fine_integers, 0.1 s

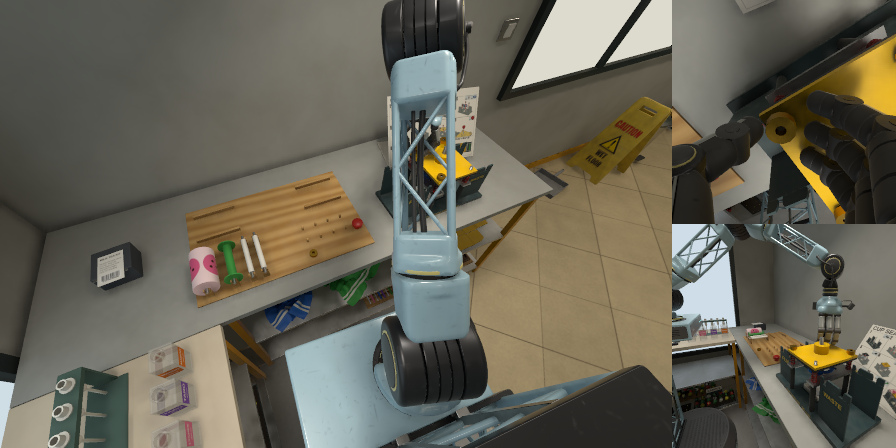R 723 -386 227, -1 0 -100, -50 -87 1, 38, tips 0 -32 176, 30 29 178, 0 30 178, -30 28 178. Base. Head -19 53. Camera 10 178 888, 57 -20 -80, -33 -94 0
72306,-38619,22651,30298,-8134,-143,3793,0,-3170,17602,3034,2878,17810,0,2954,17783,-3034,2820,17759,0,0,0,-3348,9270

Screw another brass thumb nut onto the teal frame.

72352,-38524,22734,31403,-1523,-117,3797,0,-3160,17611,3034,2912,17819,0,2963,17776,-3034,2792,17743,-1,-1,0,-3349,9270
